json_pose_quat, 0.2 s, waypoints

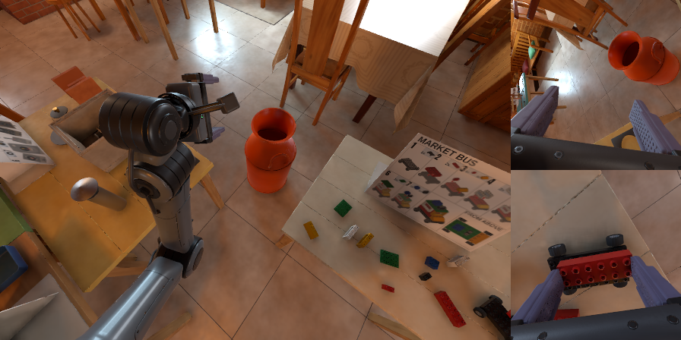R 9 -824 84, 0 1 -100, -92 -40 0, 89. L 540 74 481, 74 -27 -61, -64 -2 -77, 94. Base. Camera 222 -3 799, 44 -2 -90, -5 -100 0
{"right": {"position": [0.009, -0.824, 0.084], "rotation": [0.003, -0.835, 0.550, 0.001], "gripper": 0.089}, "left": {"position": [0.540, 0.074, 0.481], "rotation": [0.209, -0.601, 0.667, -0.388], "gripper": 0.094}, "base": [0.000, 0.000, 0.000]}

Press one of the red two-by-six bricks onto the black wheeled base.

{"right": {"position": [0.006, -0.822, 0.081], "rotation": [0.001, -0.834, 0.552, 0.000], "gripper": 0.079}}
